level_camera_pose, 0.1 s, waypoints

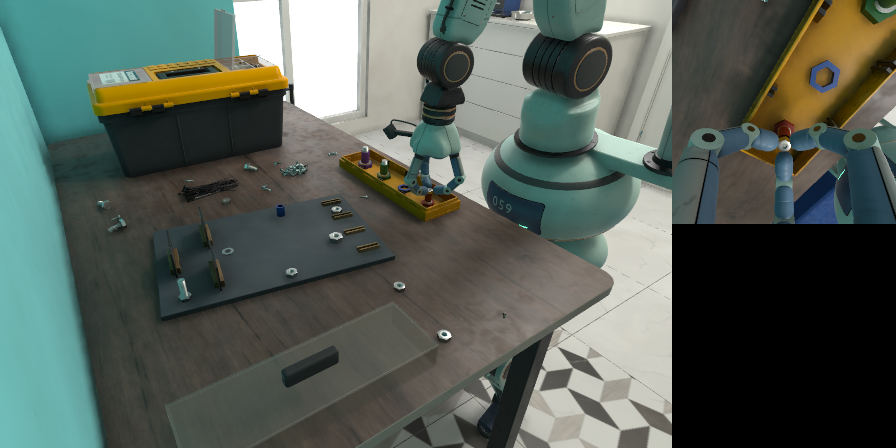R 182 418 784, 0 100 1, 82 0 58, 14, tips 0 -15 132, 13 8 132, -13 8 132. Base. Camera 453, -1 53 85, 100 1 0
R546605446500600501582500558014t500500500i500500500m500500500 B500500500

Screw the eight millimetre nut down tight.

R546605446499600501554500584017t500498500i502501500m498501500
